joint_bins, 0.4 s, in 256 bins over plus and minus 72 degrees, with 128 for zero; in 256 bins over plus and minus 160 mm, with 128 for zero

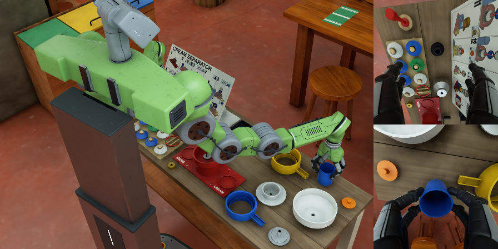R joints 29 34 22 30 33 -105 -86, 570 -467 806, 0 0 -100, 0 100 0, 44, tips 19 -29 146, 18 31 146, -18 32 146, -18 -31 146. L joints 18 -12 69 50 129 135 -86, 490 330 888, 0 0 -100, 96 -29 0, 126, tips 18 74 147, 18 -74 147, -18 -74 147, -18 74 147. Torso joints 729. Base. Camera -639 -827 2174, 55 49 -68, 62 -78 -7

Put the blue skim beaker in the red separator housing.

122 103 159 139 141 104 157 60 128 128 128 128 128 128 128 128 128 128 128 128 128 128 128 128 128 128 128 255 128 128 128 128 128 128 128 128 128 128 128 128 128 128 128 128
